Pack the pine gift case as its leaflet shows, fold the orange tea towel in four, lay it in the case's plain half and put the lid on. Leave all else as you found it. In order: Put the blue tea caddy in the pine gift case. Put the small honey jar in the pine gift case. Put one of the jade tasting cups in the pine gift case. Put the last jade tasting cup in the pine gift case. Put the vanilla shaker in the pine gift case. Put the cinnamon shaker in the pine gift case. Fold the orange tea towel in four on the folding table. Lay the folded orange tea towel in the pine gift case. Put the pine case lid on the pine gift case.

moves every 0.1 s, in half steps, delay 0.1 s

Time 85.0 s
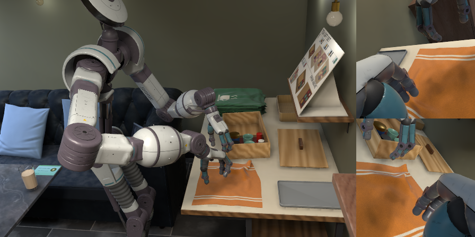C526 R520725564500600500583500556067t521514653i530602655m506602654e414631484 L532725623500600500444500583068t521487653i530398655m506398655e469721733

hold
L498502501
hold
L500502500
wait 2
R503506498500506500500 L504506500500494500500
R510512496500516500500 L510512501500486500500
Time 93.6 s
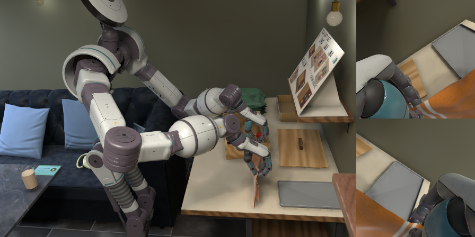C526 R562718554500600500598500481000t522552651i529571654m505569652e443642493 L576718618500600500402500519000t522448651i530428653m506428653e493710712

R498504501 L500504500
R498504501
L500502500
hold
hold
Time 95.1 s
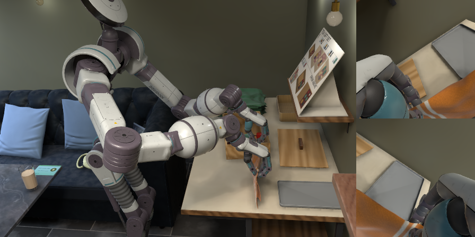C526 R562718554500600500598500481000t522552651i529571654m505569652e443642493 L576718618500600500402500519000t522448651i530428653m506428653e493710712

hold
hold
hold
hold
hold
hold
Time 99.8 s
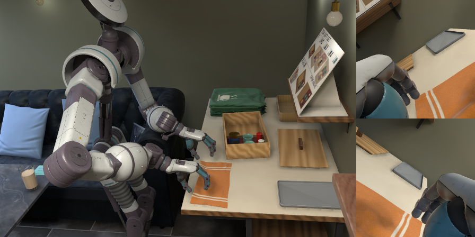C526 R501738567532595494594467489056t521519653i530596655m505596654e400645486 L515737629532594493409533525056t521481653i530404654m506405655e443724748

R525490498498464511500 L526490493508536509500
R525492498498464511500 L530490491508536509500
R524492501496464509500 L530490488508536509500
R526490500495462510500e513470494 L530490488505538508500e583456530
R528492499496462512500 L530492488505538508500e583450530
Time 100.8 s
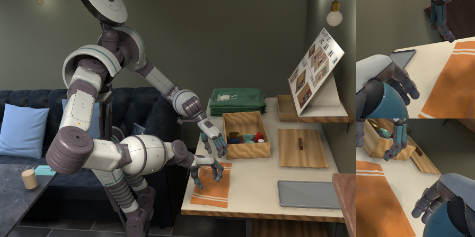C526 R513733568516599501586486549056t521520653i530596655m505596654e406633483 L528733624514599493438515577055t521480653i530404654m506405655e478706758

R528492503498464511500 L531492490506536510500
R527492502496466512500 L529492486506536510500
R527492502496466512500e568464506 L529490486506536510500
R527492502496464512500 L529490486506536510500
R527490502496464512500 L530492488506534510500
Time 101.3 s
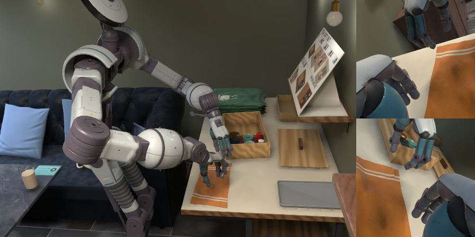C526 R519731568507600501567494574056t521520653i530596655m505596654e420626484 L535731620505600497465505594055t521480653i530404654m506405655e495694757

R521492503498470511500 L524494489505530508500
R515494502498478508500 L516496492503522505500
R507498500499488506500 L510496496502512503500
hold
hold
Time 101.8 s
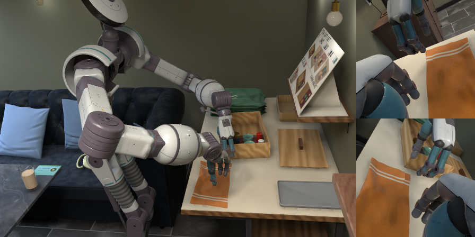C526 R524730568500600500551500586056t521520653i530596655m505596654e431624486 L540729619500600500484500599055t521480653i530404654m506405655e505687752

R498500501
hold
hold
R502500499
R502498499 L502498499
hold
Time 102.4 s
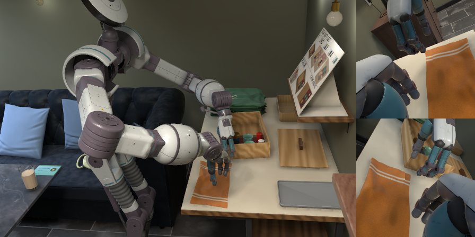C526 R524730568500600500551500586056t521520653i530596655m505596654e431624486 L540729619500600500484500599055t521480653i530404654m506405655e505687752

hold
hold
R495502508500498500500t500497500i500503500m500503500 L497504495500502500500t500503500i500498500m500497500
R491506515500494500500t500494500i500506500m500506500 L494506487500506500500t500506500i500494500m500493500
R482514531500490500500i500506500 L489512476500510500500e510500479
R473520543500486500500 L485518462500514500500
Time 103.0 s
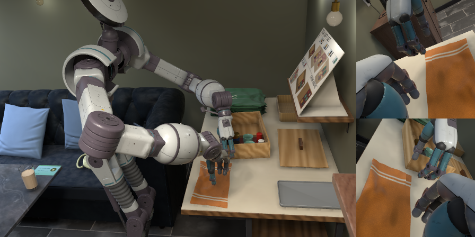C526 R523730570500600500550500587060t521518653i530598655m505598654e431624486 L539730617500600500486500599060t521482653i530402655m506402655e505687751

R463526561500480500500e530508509 L479524449500522500500
R458530572500476500500e536510512 L476530440500526500500
R455530578500476500500e541514516 L472532435500528500500
R455532578500476500500m500503500e545518519 L470532431500528500500
R456534568500476500500m500501500 L475532442500526500500
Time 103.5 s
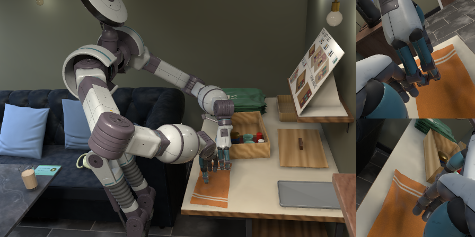C526 R513736586500600500534500594067t521514653i530602655m505601654e439627489 L534736604500600500505500600067t521486653i530399654m506398655e509689738

R464534556500478500500 L480532454500522500500
R479538537 L488538470
R488548522501496502500 L494548483497504499500
R494546509 L496548493
R499534503 L499534498
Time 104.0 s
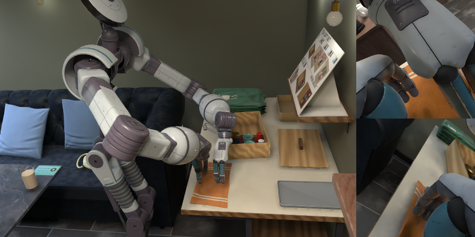C526 R505748598500600500520500598068t521514653i530602655m506602654e449634494 L529748593500600500521500598067t521486653i530398654m506398655e509694726

R500524500e508506505 L501524502
R499520498 L498520501
R498514497 L500512500
Lm500499500
L501512502i500499500
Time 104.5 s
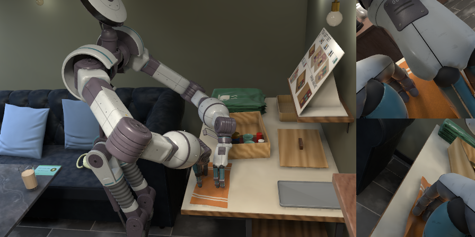C526 R505751599500600501520499598068t521514653i529601655m505602654e449635495 L529751593500600499520501598068t521486653i530398654m506398654e508694726

Rm501501501 L501512502
Ri501502500
R501514497 L501514502
R501516497t501502500i501499500m500499500 L501516502t501498500i500502500m500501500
Rt500505500i500498500 Lt501496500
Rt501511500i500494500m500497500 Lt501488500i500507500m500503500
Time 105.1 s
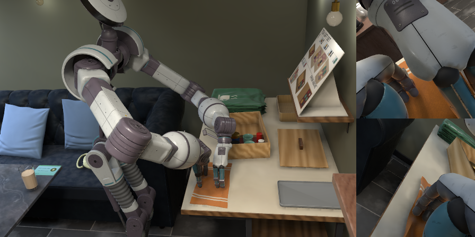C526 R506752599500600501521499598067t521513653i530601654m506601654e449636494 L529751593501600499520500598068t520487653i529399654m506399654e508694726

Rt501517499i500490500m500495500 Lt502481499i500511500m500505500
Rt502520498i500487499m500494499 Lt502478498i500513499m500506499
Rt502519497i500486498m500493499 Lt503479497i500513498m500508499
R500516493t501513498i500487499m500493500 L503516501i500511499m500508500
Rt500506500i500492500 Lt501495500i500507500
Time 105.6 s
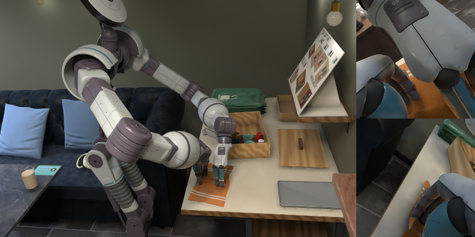C526 R505752599500600501521499598036t522535651i529590653m506594653e450636495 L529752593500600499520501598035t522465651i529412653m506407653e507695726

Rt500501501m500496501 L501514502503500501500t500501501i500503501m500504501
Rt500498501m500497501 Lt499503502
Rt500497501i500498501m500497501 Lt499504501m500502500
Rt500496501i500499501 Lt499505501i501499500m500501500
R500516493t500498501i500498501m500498501 Lt499507502i501498501m500500501
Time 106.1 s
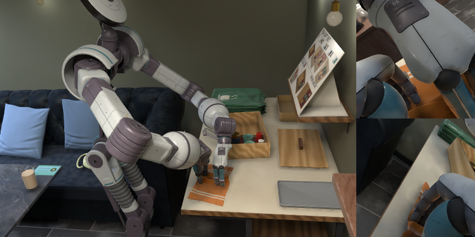C526 R506752599500600502520498598029t522537652i529584653m506587654e450636495 L529752593500600499520501598028t522463651i529416654m506412654e507695726

R502516492t500503500i500495500m500497500 Lt499506502i501497501m500498501
Rm500497500 L500516504t500501501i500500501m500500501
Rt500502500 Lt500495500i500504500m500502500
Rt500502500m500498500 Lt501492498i500506499m500504499
Rt500504499i500496500m500497500 Lt502485496i500511497m500506498
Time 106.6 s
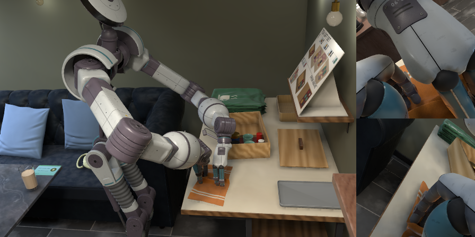C526 R506752599500600501520499598023t522539652i529581653m506584654e450636495 L529751593500600499520501598025t521461652i530417654m506414654e507695726

Rt500507498i500495499m500496499 Lt502485496i500510498m500506499
Rt501513496i500490498m500495499
R501516494t501513497i500491498m500495499 Lt501492498i500507499m500503500
Ri500493499 L502514503t500493498i500506499m500503500
R500514496t501508498i500495499m500497500 Lt500492498i500506499m500504500
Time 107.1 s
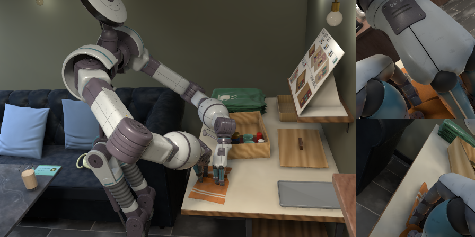C526 R506752599500600501521499598006t523549649i529572652m506577652e450636495 L529752593500600499520501598008t523451650i530425652m506420652e507695726

Rt500508497i500494499m500497500 Li500506499
Rt501509497i500493499m500497500 L500516504t500491497i500506499m500503500
Rm500497500 Lt500491497i500507499m500503500
R501516494t501510497i500492498m500497500 Lm500503500
Ri500492498m500497500 Lt500490497i500507498m500503500
Rt501511497 Li500507498m500503500
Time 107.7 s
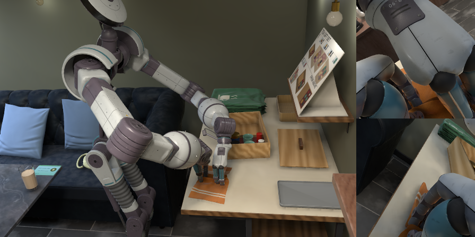C526 R506752599500600501521499598003t523549650i530571652m506573652e450636495 L528752593500600499520501598005t523450650i530427653m506424652e507695726

Ri500491498 Lt500489497
R498516494t500512496m500497499 L501516502t500489496i500508498m500503500
R498508494m500496499 L501508502
R498498494t500513496i499490497 L501496502t500488496
R500482496 L501482502i499509497m500503499
R502468499m500496499 L503468501m500503499
R503456501t501514495i500489496 L503456501t500488496m500504499
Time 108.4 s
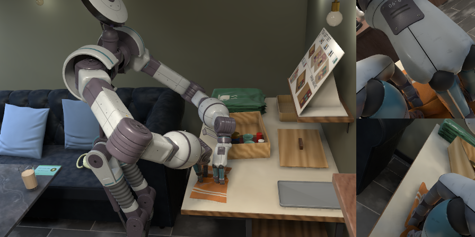C526 R506750598500600500520500598002t523549651i530571653m506572653e449635494 L529750593500600500520500598002t523449651i530428653m506425653e508695726

R501450502t501515495e494472494 L504452502i500509497
R506442501m501496498e495468492 L508442502
R511432502e493466493 L513432501t501487495i500510497
R513430501i499488496m500495498e491470494 L514430500m501504499
R515428502e494468494 L520428502
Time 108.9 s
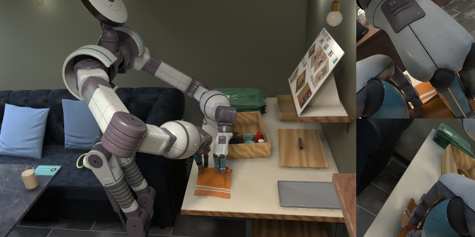C526 R508736598500600500520500598002t523549652i530571654m506571653e447628492 L530736594500600500520500598002t523449651i530427653m506426653e512689727

R519432504e501472497 L523432502i500511497
R529430505e504474500 L533430503
R538428504t501516494e511472502 L546426501
R544432505e518472505 L552432503t500486495m500504499
R544440505e521476508 L552440503
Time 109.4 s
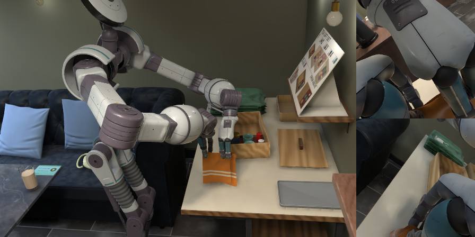C526 R515716599501600500520500598002t522549652i529571654m505571653e447620491 L538716594500600500520500598001t523450651i530428654m506427653e519680726

R543440504500500500500e520476509 L552442503t500485495i499511496
R528460503 L539460501m500504498
R515478502 L527478502
R507490503 L514488500t500485494i500512496m500505498
hold
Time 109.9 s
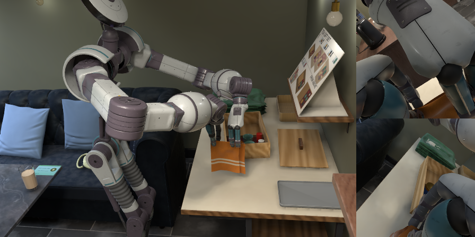C526 R524703600500600500520500598002t522549652i529571654m505571653e451615493 L548703595499600500521500598001t524449652i530428654m506428653e524673723

R494504502
L504504500t500484494
hold
hold
L503504501
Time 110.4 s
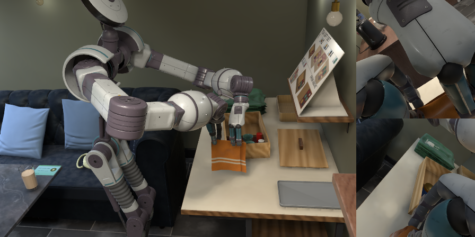C526 R525702600500600500520500598002t521549652i529571654m505571653e451614493 L549702595500600500521500598001t524449652i531428654m506428653e525673723

hold
hold
hold
hold
hold
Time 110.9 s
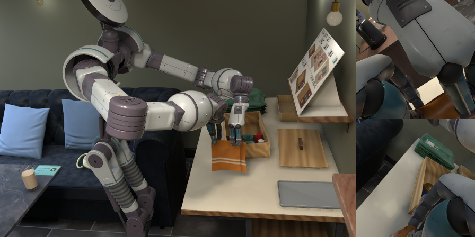C526 R524702600500600500520500598002t522549652i529571654m505571653e451614493 L549702595500600500520500598001t524449652i531428654m506428653e525673723

hold
hold
hold
hold
hold
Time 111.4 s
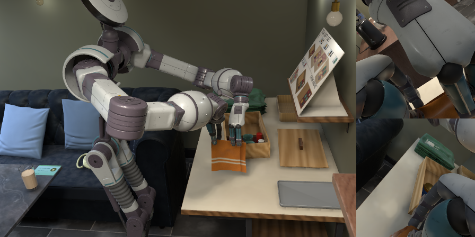C526 R524703600500600500520500598002t522549652i529571654m505571653e451615493 L549703595500600500520500598001t524449652i531428654m506428653e525673723

hold
hold
hold
hold
hold
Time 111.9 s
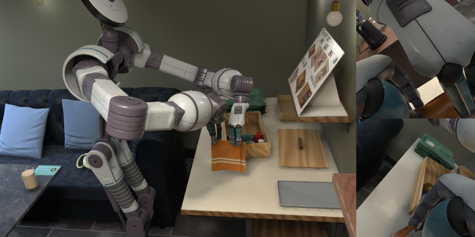C526 R524703600500600500520500598002t522549652i529571654m505571653e451615493 L549703595500600500520500598001t524449652i531428654m506428653e524673723

hold
hold
hold
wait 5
R503502508 L510500508
R512500516501498502500 L520498516500498500500
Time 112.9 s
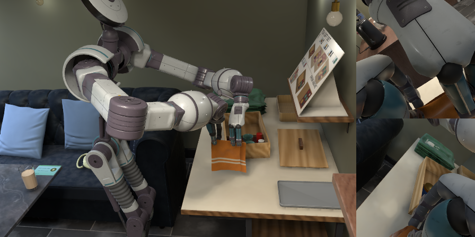C526 R524703600500600500520500598002t522549652i529571654m505571653e451615493 L549703595499600500521500598001t524449652i531428654m506428653e524673723

R527496530503496501500 L535496532500496500500e502486525
R541492542502494499500 L549492547500494500500
R557488556502492499500 L564486563499492498500
R565486565503490501500e579500549 L573486574500490500500
R569486570503490501500e580502555 L578486578500490500500
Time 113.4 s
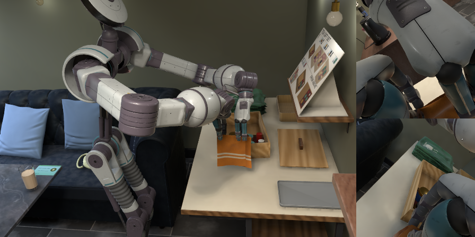C526 R533700608501600501517499599002t522549652i529571654m505571653e462615499 L558700604500600500517500599001t524449652i531428654m506428653e525670730

R569484570504490500500e577504558 L578484578500492500500
R563486573504492500500e574508560 L572486582502492499500
R556490580503492498500e571508564 L565490587502492499500
R545490590503494498500e567506564 L553488594499492498500
R534494597506496498500e561508563 L541494602
